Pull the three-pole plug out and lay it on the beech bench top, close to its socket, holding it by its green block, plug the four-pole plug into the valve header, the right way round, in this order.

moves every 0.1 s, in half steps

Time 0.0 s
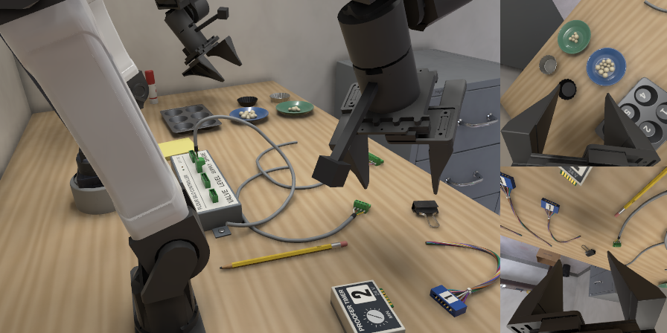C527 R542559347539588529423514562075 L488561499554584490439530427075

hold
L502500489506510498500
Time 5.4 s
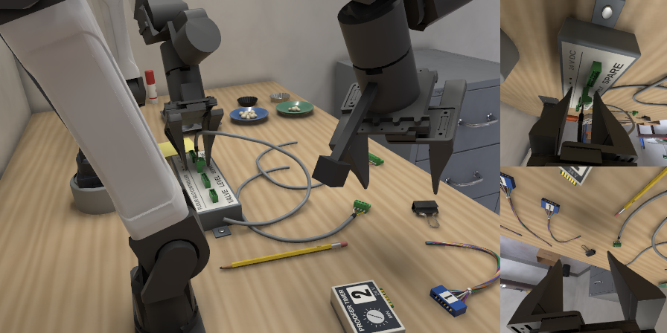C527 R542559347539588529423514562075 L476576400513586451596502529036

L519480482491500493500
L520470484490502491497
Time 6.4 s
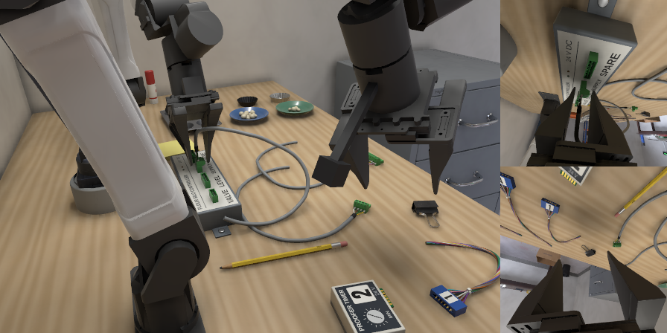C527 R542559347539588529423514562075 L477574400514585449596501528027

L509478495
L510478492494500496500
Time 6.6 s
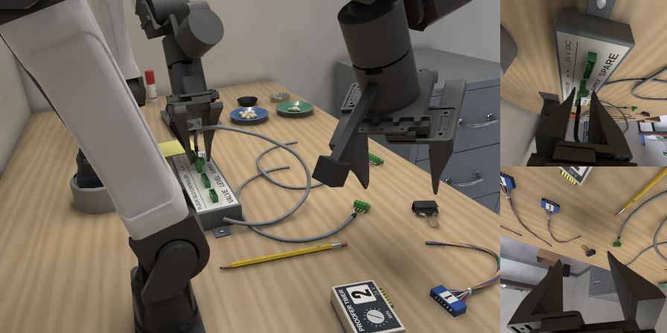C527 R542559347539588529423514562075 L478574400514585449596502528027

hold
L509480490494500496473
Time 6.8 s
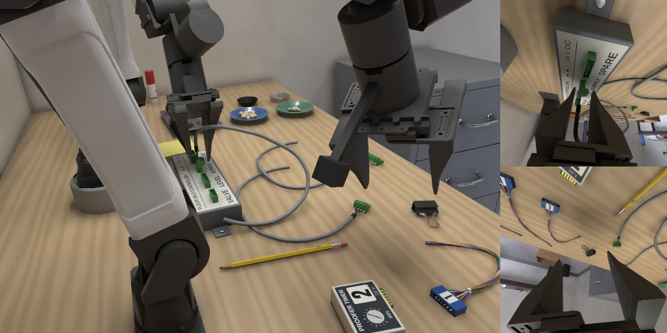C527 R542559347539588529423514562075 L478574400514585449596501528027

hold
hold
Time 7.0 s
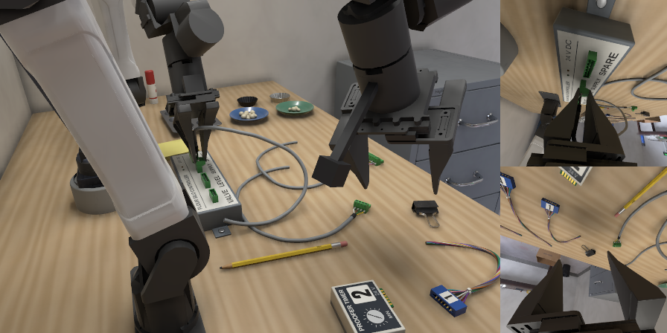C527 R542559347539588529423514562075 L477574400513585449596502528014

hold
L509478490
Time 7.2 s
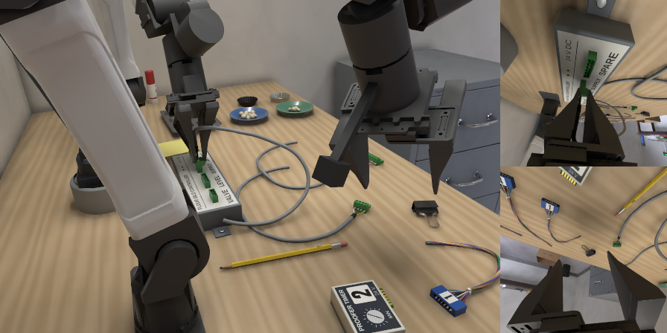C527 R542559347539588529423514562075 L477574400513585449596502528014

L512468487491500493500
L518454480488500490500
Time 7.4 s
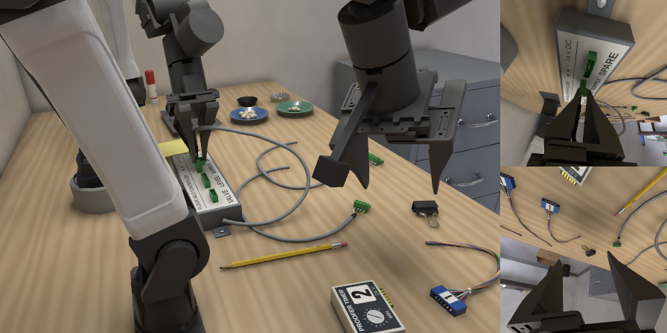C527 R542559347539588529423514562075 L478573400514585449596502528014

L524436472484502485500
L531418465477500479500
